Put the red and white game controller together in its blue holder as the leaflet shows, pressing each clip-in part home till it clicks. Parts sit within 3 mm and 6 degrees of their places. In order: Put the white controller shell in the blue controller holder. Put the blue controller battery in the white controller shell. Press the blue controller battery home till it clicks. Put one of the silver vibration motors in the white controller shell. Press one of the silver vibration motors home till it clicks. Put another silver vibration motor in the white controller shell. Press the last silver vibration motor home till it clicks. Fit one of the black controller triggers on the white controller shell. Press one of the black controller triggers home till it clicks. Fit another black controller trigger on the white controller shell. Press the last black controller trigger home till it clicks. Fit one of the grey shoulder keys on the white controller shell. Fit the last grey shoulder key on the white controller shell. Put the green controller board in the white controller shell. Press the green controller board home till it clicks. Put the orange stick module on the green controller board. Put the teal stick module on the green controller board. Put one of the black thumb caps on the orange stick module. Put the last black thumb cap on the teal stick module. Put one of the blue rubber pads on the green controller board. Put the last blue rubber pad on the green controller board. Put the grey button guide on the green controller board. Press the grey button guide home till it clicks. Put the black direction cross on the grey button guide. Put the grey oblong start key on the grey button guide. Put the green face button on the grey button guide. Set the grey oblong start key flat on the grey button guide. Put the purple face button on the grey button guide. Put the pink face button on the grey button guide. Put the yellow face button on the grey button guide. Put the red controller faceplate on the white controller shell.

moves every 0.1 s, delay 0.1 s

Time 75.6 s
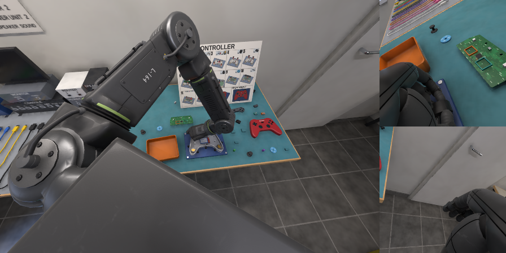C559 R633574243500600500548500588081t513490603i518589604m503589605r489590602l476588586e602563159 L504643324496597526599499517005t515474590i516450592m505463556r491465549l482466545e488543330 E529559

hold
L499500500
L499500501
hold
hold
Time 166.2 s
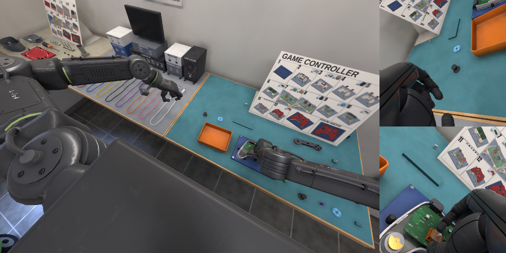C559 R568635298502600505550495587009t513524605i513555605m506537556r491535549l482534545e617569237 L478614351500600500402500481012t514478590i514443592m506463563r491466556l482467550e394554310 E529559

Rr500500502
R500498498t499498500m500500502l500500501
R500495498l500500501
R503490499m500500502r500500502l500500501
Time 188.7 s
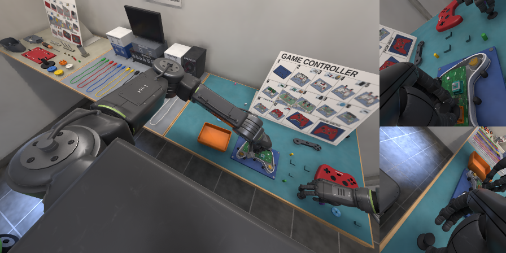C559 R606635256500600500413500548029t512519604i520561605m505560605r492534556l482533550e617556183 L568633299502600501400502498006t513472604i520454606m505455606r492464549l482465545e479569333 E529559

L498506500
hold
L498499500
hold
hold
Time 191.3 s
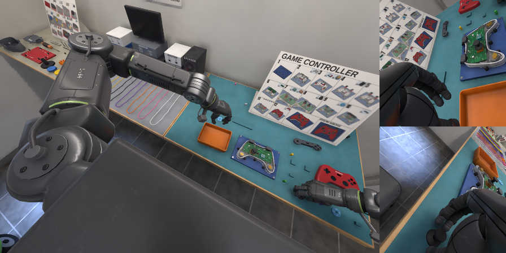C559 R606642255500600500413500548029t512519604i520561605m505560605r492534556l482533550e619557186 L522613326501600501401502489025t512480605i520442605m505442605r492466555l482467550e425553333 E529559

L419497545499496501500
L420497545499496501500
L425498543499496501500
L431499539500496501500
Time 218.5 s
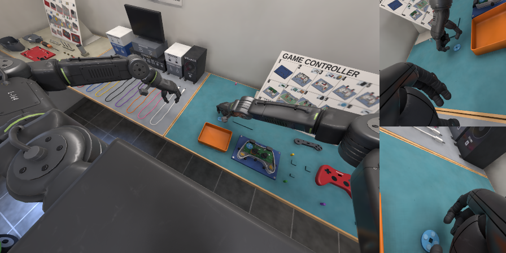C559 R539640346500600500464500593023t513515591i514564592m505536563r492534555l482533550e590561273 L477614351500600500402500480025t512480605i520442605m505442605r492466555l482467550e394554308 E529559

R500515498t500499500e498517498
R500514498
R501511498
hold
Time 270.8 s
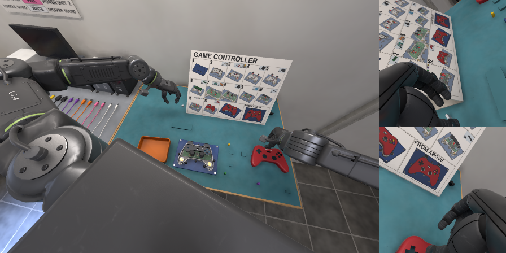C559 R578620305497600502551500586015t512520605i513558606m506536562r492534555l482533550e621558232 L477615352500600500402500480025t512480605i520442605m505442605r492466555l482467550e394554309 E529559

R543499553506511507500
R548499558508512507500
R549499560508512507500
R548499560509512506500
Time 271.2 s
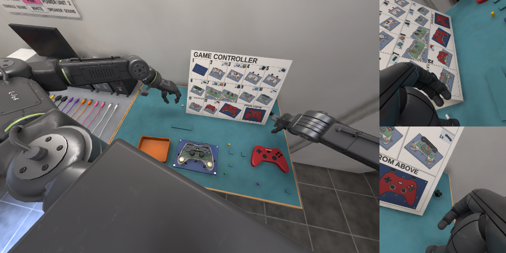C559 R593621324489599509561499579015t512520605i513558606m506536562r492534555l482533550e619559236 L477615352500600500402500480025t512480605i520442605m505442605r492466555l482467550e394554309 E529559

R546499560509512506500
R538499557509511505500
R530501552508510504500e482508534
R520509543507509503500
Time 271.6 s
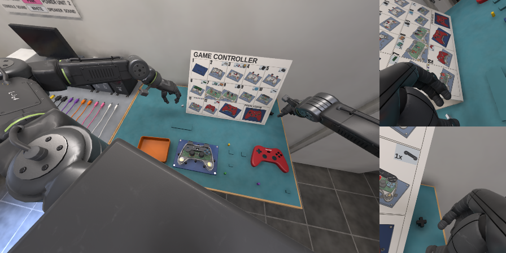C559 R606621343484597519571498571015t512520605i513558606m506536562r492534555l482533550e614562246 L477615351500600500402500480025t512480605i520442605m505442605r492466555l482467550e393554309 E529559

R512519535505507502500
R506529523504505501500
R503532513
R501528505
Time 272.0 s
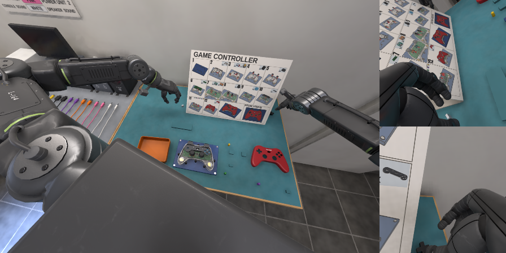C559 R609628353484596524575496566015t512520605i513558606m506536562r492534555l482533550e609567254 L477615351500600500402500480025t512480605i520442605m505442605r492466555l482467550e393554308 E529559

R500521501
hold
R500506498
hold
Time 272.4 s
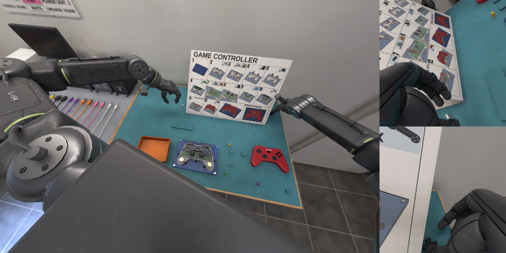C559 R609633354484596525576496565015t512520605i513558606m506536562r492534555l482533550e607570255 L477615351500600500402500480025t512480605i520442605m505442605r492466555l482467550e393554308 E529559

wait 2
R500499499
hold
R500501499
R500505498
R500511498
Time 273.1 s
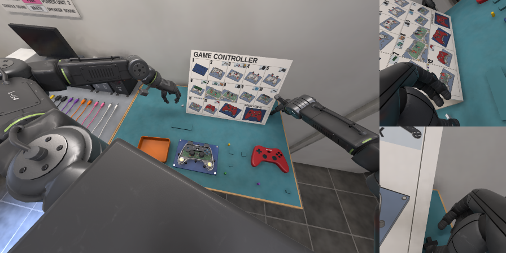C559 R609634354484596525576496565015t512520605i513558606m506536562r492534555l482533550e607570255 L477615351500600500402500480025t512480605i520442605m505442605r492466555l482467550e393554309 E529559

R500515498
R500516499
R500513499
R500508499
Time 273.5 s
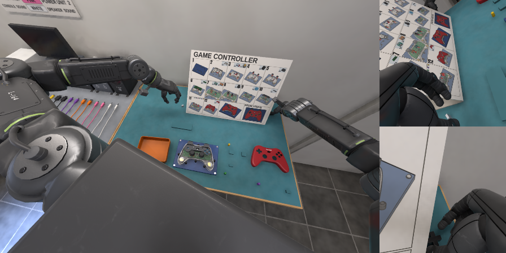C559 R609639354484596525575496565015t512520605i513558606m506536562r492534555l482533550e605573256 L477615351500600500402500480025t512480605i520442605m505442605r492466555l482467550e393554309 E529559

R500504498
hold
hold
hold
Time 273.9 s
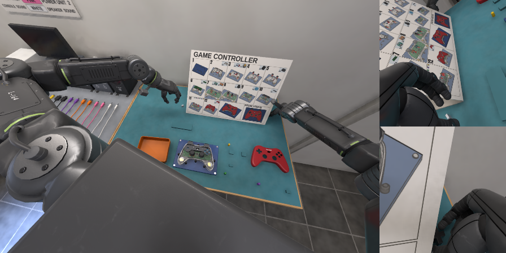C559 R609640354484596525576496565015t512520605i513558606m506536562r492534555l482533550e605574256 L477615351500600500402500480025t512480605i520442605m505442605r492466555l482467550e393554309 E529559

hold
R500496499
R500491499e501493501
R500485499e503489500
R500482498
R501483498
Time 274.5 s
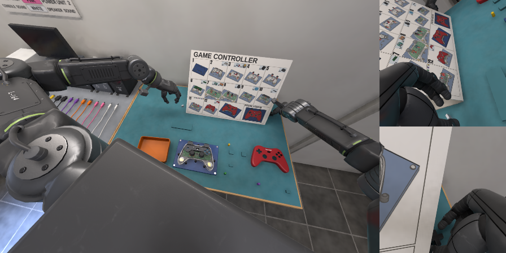C559 R609638354484596525576495565015t512520605i513558606m506536562r492534555l482533550e606571255 L477615351500600500402500480025t512480605i520442605m505442605r492466555l482467550e393554309 E529559

R500487498
R501492499
R500495499500500501500
R500498499
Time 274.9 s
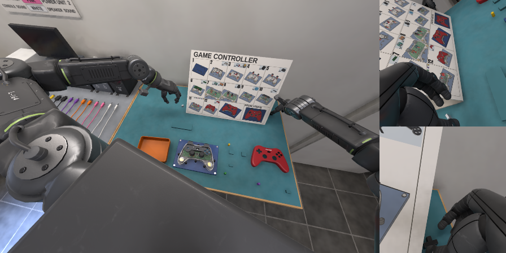C559 R609634354484596525576495565015t512520605i513558606m506536562r492534555l482533550e607570255 L477615351500600500402500480025t512480605i520442605m505442605r492466555l482467550e393554309 E529559

hold
hold
hold
hold
R500504499
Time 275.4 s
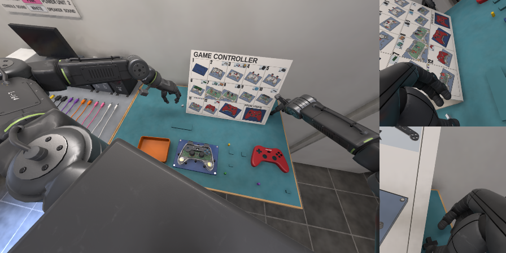C559 R609634354483595525576496565015t512520605i513558606m506536562r492534555l482533550e607570255 L477615351500600500402500480025t512480605i520442605m505442605r492466555l482467550e393554309 E529559

R500508499
R500514499
R500516499
R500515499
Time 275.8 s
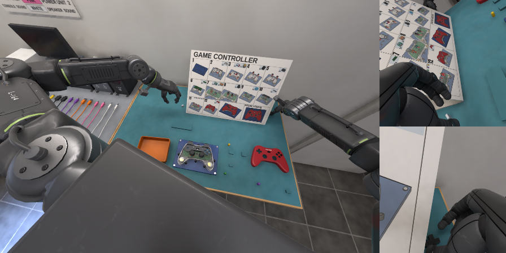C559 R609637354483595525576496565015t512520605i513558606m506536562r492534555l482533550e606572256 L477615351500600500402500480025t512480605i520442605m505442605r492466555l482467550e393554309 E529559

R500511499
R500506499
hold
hold
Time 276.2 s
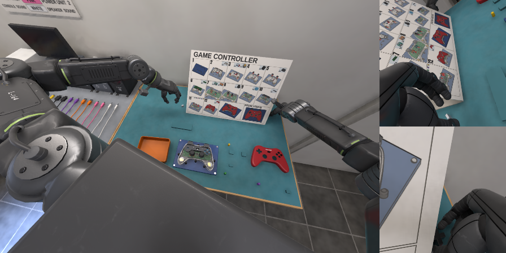C559 R609640354483595525576496565015t512520605i513558606m506536562r492534555l482533550e605574256 L477615351500600500402500480025t512480605i520442605m505442605r492466555l482467550e393554309 E529559

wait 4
R501499498
hold
hold
R500500498
hold
hold
Rt500504500i500495500
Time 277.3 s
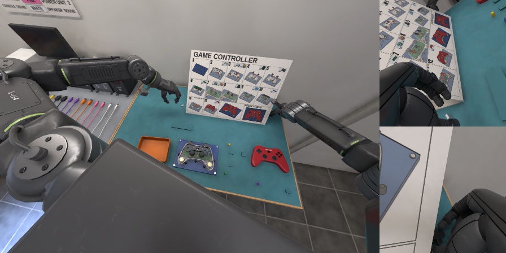C559 R609641354483595525576496565015t512520605i513558606m506536562r492534555l482533550e605574256 L477615351500600500402500480025t512480605i520442605m505442605r492466555l482467550e393554309 E529559

Rt500506500i500493500
Rt500506500i500493500
Rt500506500i501492500
Rt500506500i501493500
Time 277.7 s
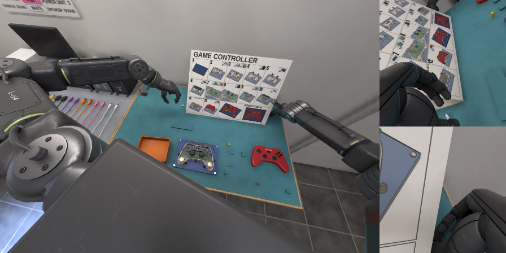C559 R609641354483595525576496565006t512525605i513551606m506536562r492534555l482533550e605574256 L477615351500600500402500480025t512480605i520442605m505442605r492466555l482467550e393554309 E529559

Rt500503499i501495499
Rt501507497i502492496m500500498r500500499l500500499
Rt501509497i501491496m500500497r500500497l501500498
Rt501511497i501490497
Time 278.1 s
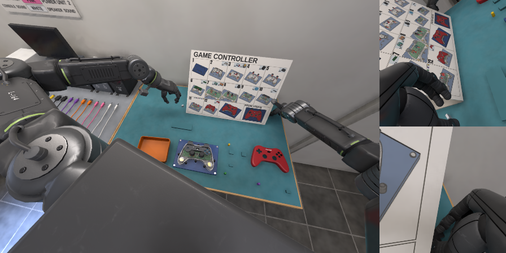C559 R609641354483595525576496565004t512526605i514549605m506536561r492534554l482533549e605574256 L477615351500600500402500480025t512480605i520442605m505442605r492466555l482467550e393554309 E529559

Rm500500497l501500498
Rm500500497r500500498l500500498
hold
R500499499m500500497r500500498l500500498
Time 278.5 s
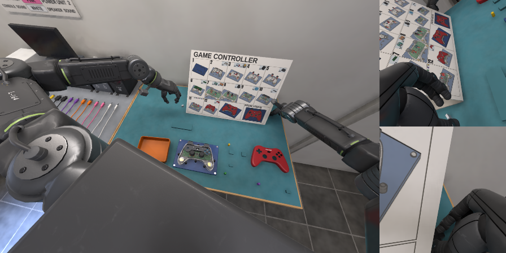C559 R609641354483595525576496565003t512527605i513549606m506536556r492533551l482533546e605574256 L477615351500600500402500480025t512480605i520442605m505442605r492466555l482467550e393554309 E529559

hold
hold
Rm500501499r500501498l500501499
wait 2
R500496498
R500491498
R499479496500498500500
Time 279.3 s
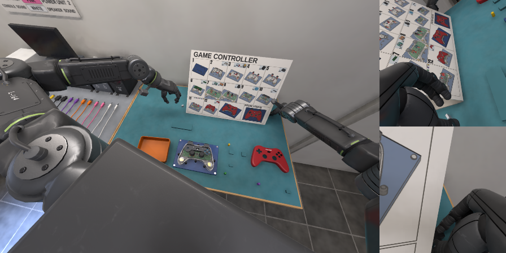C559 R609640354484595525576496565004t512527605i513549606m506537555r492534549l482534545e605573256 L477615351500600500402500480025t512480605i520442605m505442605r492466555l482467550e393554308 E529559

R498468493500495500500e512481491
R497462482500487500500e521475478
R493463470500478500500e527472466
R483471463500468500500
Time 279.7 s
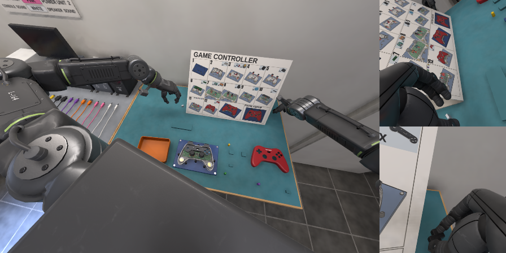C559 R608629349481596523567496574004t512527605i513549606m506537555r492534549l482534545e611566249 L477615351500600500402500480025t512480605i520442605m505442605r492466555l482467550e394554308 E529559

R472479462500462500500
R460488467500459501500
R451493473500459501500
R446497477500459501500
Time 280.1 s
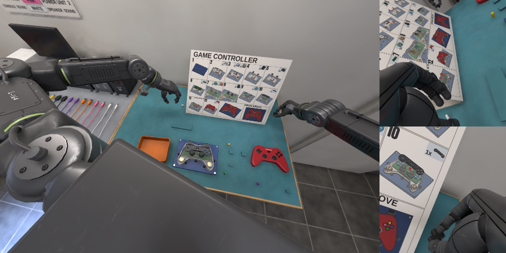C559 R596624338474596513530496595004t512527605i513549606m506537555r492534549l482534545e617561240 L477614352500600500402500480025t512480605i520442605m505442605r492466555l482467550e393554309 E529559

R443498479500459501500
R443499479500459501500
R442499480500459501500
R442499480500459501500
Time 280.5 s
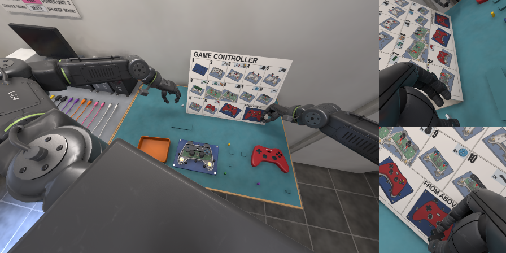C559 R578624331471596499485496599004t512527605i513549606m506537555r492534549l482534545e617562240 L477615351500600500402500480025t512480605i520442605m505442605r492466555l482467550e393554309 E529559

R441499480500459501500e490513517
R441499480500459501500e488512520
R440500479500459501500
R441500479500460501500
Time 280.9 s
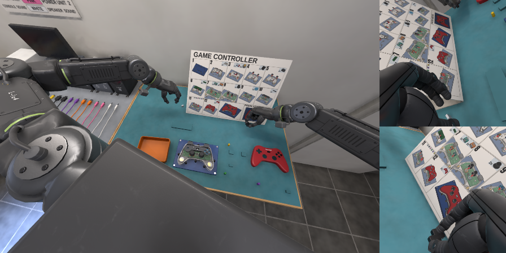C559 R559624325474596486443496582004t512527605i513549606m506537555r492534549l482534545e614566246 L477615351500600500402500480025t512480605i520442605m505442605r492466555l482467550e393554309 E529559

R441500479500460501500
R441499479500460501500
R441499479499459501500e470509537
R441499479499459500500t502509498m500500499r500501499l500501499e466506539
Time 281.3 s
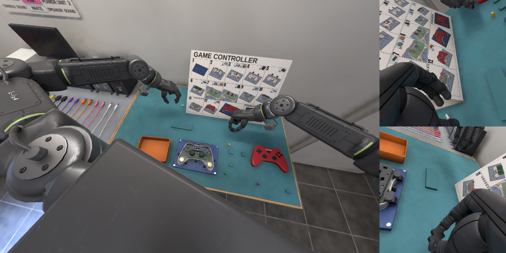C559 R540624318483596476412496548004t512527605i513549606m506537555r492534549l482534545e606570256 L477615351500600500402500480025t512480605i520442605m505442605r492466555l482467550e394554309 E529559

R441499479500460500500e462505540
R441499479500460500500e457506539
R441499478500461500500e452506539
R441499478499461500500e447501538
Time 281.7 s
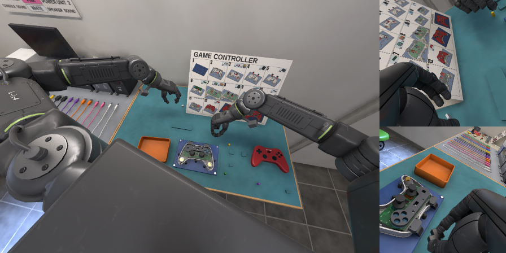C559 R521624311495596471400497504004t513527605i513549606m506537554r492535548l482535544e593572269 L477615351500600500402500480025t512480605i520442605m505442605r492466555l482467550e394554309 E529559

R443500478500461500500e443499536
R446501479500463501500e442499531
R451503481500467501500
R460508484500473500500
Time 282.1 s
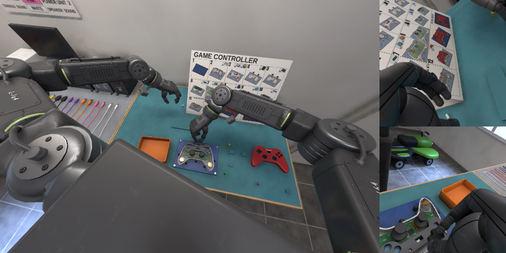C559 R504625304508595471408496462004t513527605i513549606m506537554r492535548l482535544e575572280 L477615351500600500402500480025t512480605i520442605m505442605r492466555l482467550e394554309 E529559

R469512487500479500500
R481514491501487500500
R491514494501493500500
R497509497
